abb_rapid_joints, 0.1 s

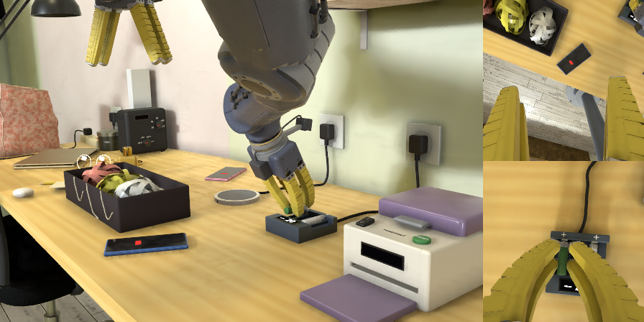R joints 65 -1 -70 27 53 -71 -85, 858 -133 44, 45 -23 -86, -59 -80 -9, 11. L joints 86 19 -75 63 125 -126 80, 741 150 326, 0 0 -100, -11 -99 0, 110. Camera -101 -339 337, 93 31 -20, 31 -95 -3
T_ROB_R: MoveAbsJ [65.0,-0.9,-70.4,26.7,53.1,-71.3,-85.2], vmax, fine, tool0;
T_ROB_R: g_MoveTo 10.8;
T_ROB_L: MoveAbsJ [86.3,19.1,-74.8,62.7,124.6,-125.7,80.2], vmax, fine, tool0;
T_ROB_L: g_MoveTo 110.1;

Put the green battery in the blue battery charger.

T_ROB_R: MoveAbsJ [65.2,-1.3,-70.5,25.3,52.9,-70.3,-86.0], vmax, fine, tool0;
T_ROB_R: g_MoveTo 8.1;
